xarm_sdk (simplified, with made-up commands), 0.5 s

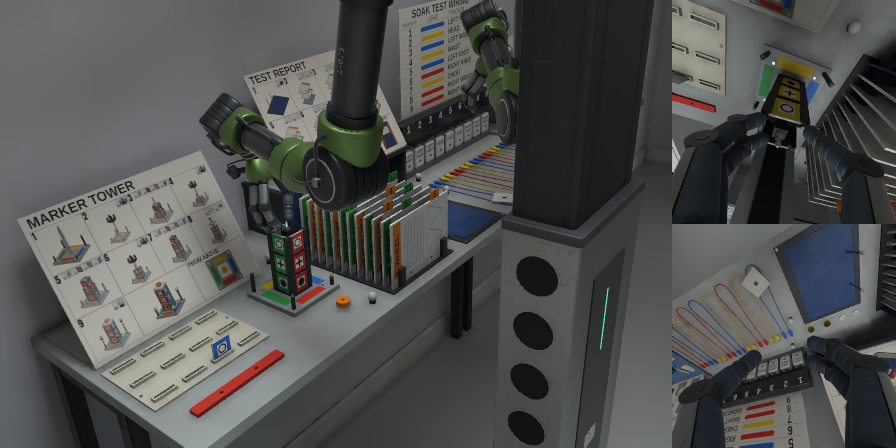R 329 -517 263, 29 -11 -95, 34 94 0, 50, tips 0 -34 145, 12 33 146, -12 33 146. L 449 81 156, -27 1 -96, 22 -97 -7, 39, tips 0 30 146, 12 -29 147, -12 -24 146. Base. Camera -462 914 715, 61 -67 -43, -76 -65 -6
right.set_servo_cartesian([328.9, -516.8, 263.3, -179.9, 18.3, 160.2])
right.set_gripper_position(334)
right.move_thumb(0.0, -33.6, 145.3)
right.move_index(11.5, 33.0, 146.4)
right.move_middle(-11.5, 33.1, 146.4)
left.set_servo_cartesian([449.3, 80.9, 155.8, -175.7, 15.0, 14.0])
left.set_gripper_position(263)
left.move_thumb(0.0, 29.9, 145.9)
left.move_index(11.5, -28.9, 146.6)
left.move_middle(-11.5, -23.6, 146.0)
base.move(0.0, 0.0, 0.0)

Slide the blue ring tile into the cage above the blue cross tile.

right.set_servo_cartesian([329.0, -516.7, 263.4, -179.9, 18.2, 160.2])
right.set_gripper_position(333)
right.move_thumb(0.0, -33.5, 145.4)
right.move_index(11.5, 33.1, 146.3)
right.move_middle(-11.5, 32.9, 146.4)
left.set_servo_cartesian([449.8, 81.6, 169.5, -175.7, 15.1, 14.0])
left.set_gripper_position(285)
left.move_thumb(0.0, 29.7, 145.9)
left.move_index(11.5, -28.7, 146.6)
left.move_middle(-11.5, -28.8, 147.0)
base.move(-0.1, 0.1, 0.0)
